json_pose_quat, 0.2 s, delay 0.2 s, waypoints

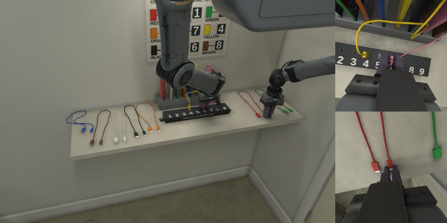R 321 -339 793, 0 0 -100, -10 -100 0, 11. L 436 -35 837, 50 -1 -87, -1 -100 0, 21. Base. Camera -553 434 1514, 80 -23 -56, -27 -96 1
{"right": {"position": [0.321, -0.339, 0.793], "rotation": [0.002, 0.999, -0.049, 0.002], "gripper": 0.011}, "left": {"position": [0.436, -0.035, 0.837], "rotation": [0.003, 0.966, -0.003, 0.260], "gripper": 0.021}, "base": [0.000, 0.000, 0.000]}

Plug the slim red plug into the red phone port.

{"right": {"position": [0.327, -0.326, 0.842], "rotation": [-0.017, 0.998, -0.030, 0.045], "gripper": 0.000}, "left": {"position": [0.437, -0.036, 0.837], "rotation": [-0.002, 0.966, -0.002, 0.259]}}
